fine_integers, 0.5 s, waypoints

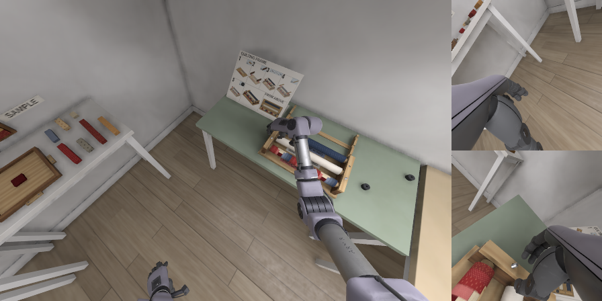R 640 -344 918, 16 -14 -98, 73 69 2, 35, tips 15 21 124, 23 72 125, 5 71 125, -11 40 66, -27 38 59. L 85 266 753, -25 5 -97, -87 -45 20, 96, tips 15 12 123, 26 -105 124, 5 -106 125, -16 -106 122, -40 -102 103. Base. Camera 224 -10 1597, 47 -7 -88, -16 -99 0
64017,-34398,91798,11640,26999,-917,3544,1477,2129,12413,2273,7198,12522,500,7149,12488,-1132,4020,6560,-2703,3750,5912,8510,26560,75302,25794,-15907,-3771,9600,1503,1199,12308,2592,-10542,12444,500,-10619,12530,-1612,-10637,12167,-3972,-10203,10318,0,0,0

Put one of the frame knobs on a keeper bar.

58139,-42194,94733,17737,23733,-848,3571,1468,2139,12413,2301,7132,12519,500,7143,12477,-1163,4025,6491,-2724,3757,5885,8424,26519,75289,25791,-15907,-3778,9600,1500,1195,12310,2592,-10540,12445,500,-10616,12531,-1612,-10637,12167,-3972,-10201,10319,-7,-17,-1
